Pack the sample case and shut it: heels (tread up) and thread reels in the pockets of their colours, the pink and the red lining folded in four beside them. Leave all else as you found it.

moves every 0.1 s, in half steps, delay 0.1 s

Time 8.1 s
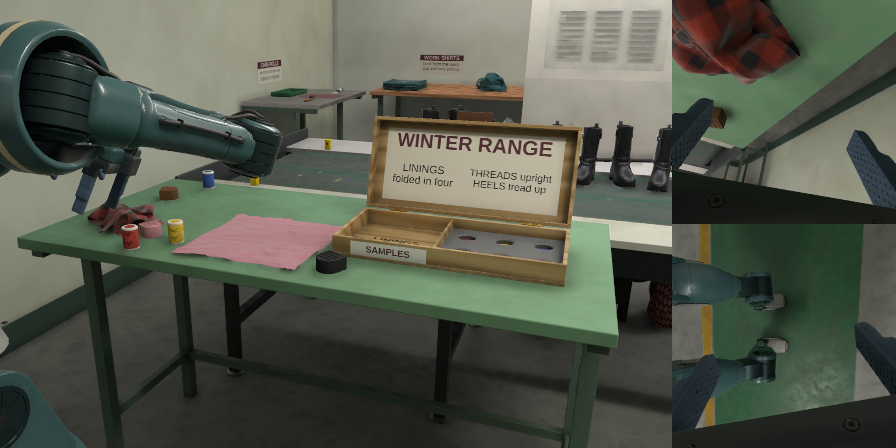C518 R384585529461591486517522596110e467548491 L340591622504581559400500506110e288511547

R423528496496522472500e424464562
R433528494501522473500e424464552
R446526495504520473500e429466542
R456524495506518477500e434466534
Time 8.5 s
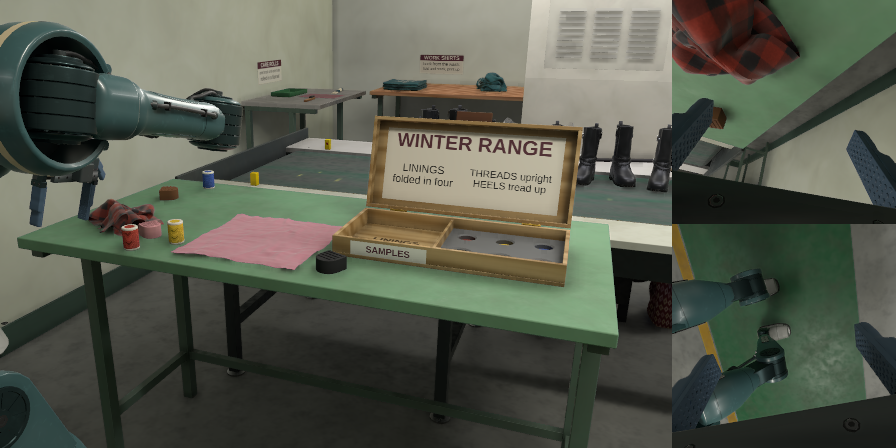C518 R367592528481598489538518591110e447539507 L340591622504581559400500506110e288511547

R465524497509516477500e441468527
R473520499510514482500e447472521
R477518498509512485500e455476515
R484514501508510487500e466480510
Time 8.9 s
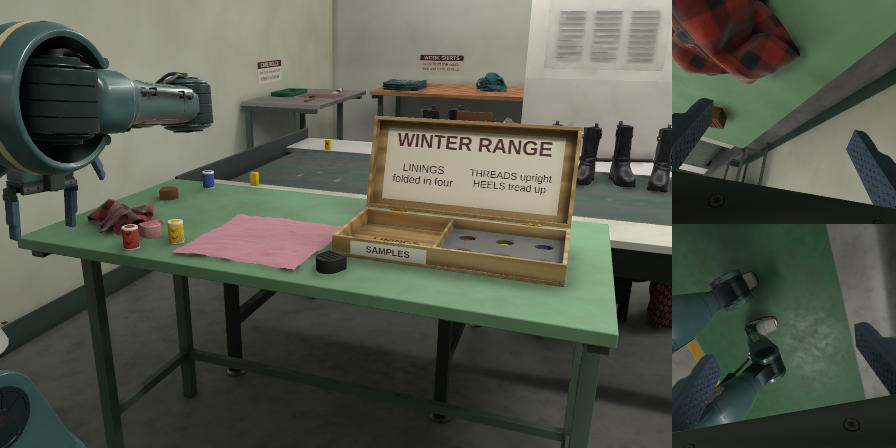C518 R362596528493600495548508587110e438534511 L340592622504581559400500506110e288511547

R488510500508508490500e469484508
R493506500506506494500e482490505
R496504501
hold
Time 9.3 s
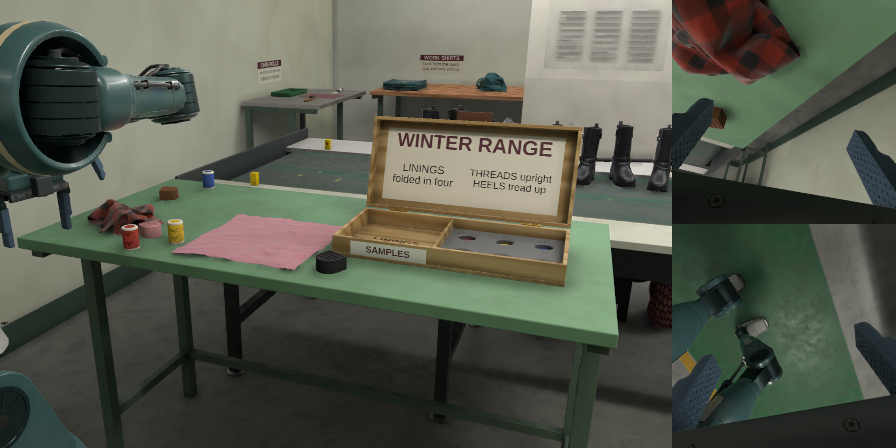C518 R359598528500600500553500584110e431530513 L340592622504581559400500506110e288511547

R500500500500500500500
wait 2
B501500499
B506503496
B515508491
